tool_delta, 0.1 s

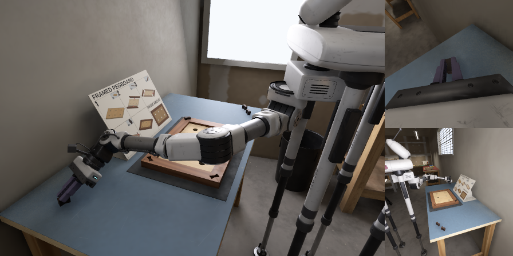R -388 562 566, -59 57 -57, -69 0 72, 13. Base. Camera 1407, 2 48 88, 100 -3 0

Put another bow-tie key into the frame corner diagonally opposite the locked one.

R528500481500500500487
